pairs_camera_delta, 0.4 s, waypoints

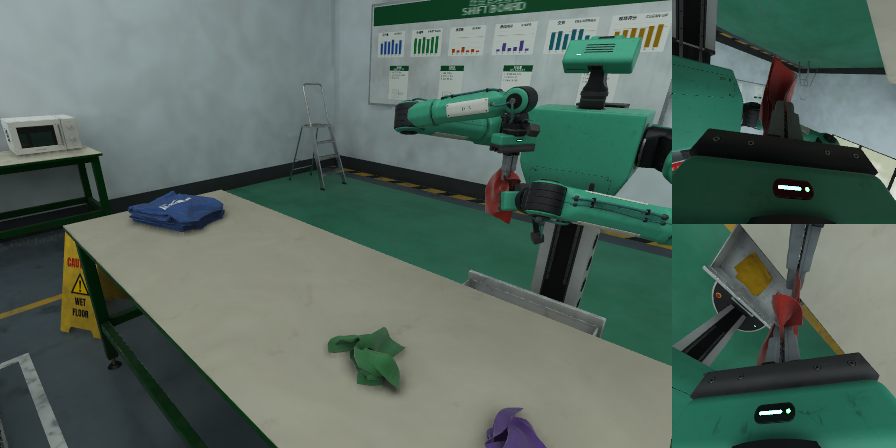R 491 -137 1104, 0 93 38, -97 9 -22, 3. L 479 -58 1065, 6 -2 100, -100 -2 6, 2. Base. Camera 1459, 0 -93 -37

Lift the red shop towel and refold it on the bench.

R: position x=-3 y=-45 z=-18 rotation rx=+0.4 ry=+6.0 rz=+2.6 grip=-3 | L: position x=+10 y=-58 z=-34 rotation rx=-6.5 ry=-5.0 rz=-2.2 grip=+2 | base forward=+0 left=+0 turn_left=+0.0
